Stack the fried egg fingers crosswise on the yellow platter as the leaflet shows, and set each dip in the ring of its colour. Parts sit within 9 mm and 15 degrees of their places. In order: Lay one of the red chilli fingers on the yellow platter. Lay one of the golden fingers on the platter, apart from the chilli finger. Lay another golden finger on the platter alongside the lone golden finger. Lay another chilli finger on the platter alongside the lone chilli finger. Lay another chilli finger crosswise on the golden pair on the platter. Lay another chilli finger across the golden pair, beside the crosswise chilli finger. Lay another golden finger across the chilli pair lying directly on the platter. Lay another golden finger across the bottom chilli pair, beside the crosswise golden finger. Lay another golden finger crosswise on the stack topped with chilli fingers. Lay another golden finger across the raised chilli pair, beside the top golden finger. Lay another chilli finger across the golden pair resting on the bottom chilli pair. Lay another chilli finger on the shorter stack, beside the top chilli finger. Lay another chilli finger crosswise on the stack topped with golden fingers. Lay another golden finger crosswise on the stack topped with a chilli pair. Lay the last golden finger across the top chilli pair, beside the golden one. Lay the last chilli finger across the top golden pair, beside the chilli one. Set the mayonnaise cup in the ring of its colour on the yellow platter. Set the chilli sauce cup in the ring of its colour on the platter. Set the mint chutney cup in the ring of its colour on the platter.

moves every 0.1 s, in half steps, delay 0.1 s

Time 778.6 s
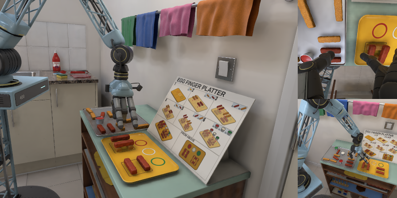C515 R472582466496600496542498409076t500450676i530625657m500549678r470625657e405421478

R455500633504502499500
R455500633504502499500
R455500633503502497500
R454502631503500497500
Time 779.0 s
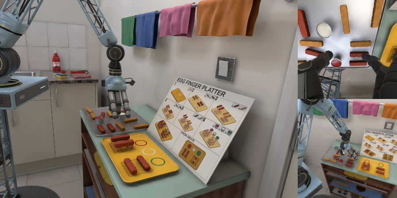C515 R463582493498600497541498409082t500446676i530625657m500552678r470625657e399418489

R456512620504500499500
R465522604504500499500
R475526574
R486522546502502499500
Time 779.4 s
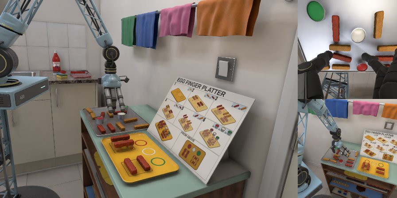C515 R455584514500600498541498409083t500446676i530625657m500552678r470625657e395417500

R495514519
hold
R500500500
hold
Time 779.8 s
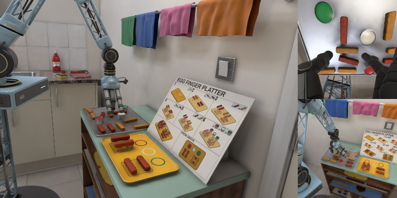C515 R453587520500600499540499408083t500446676i530625657m500552678r470625657e396418504

R500502500
R502512499
R502524499
R502534499
R499536498t500501500m500498500
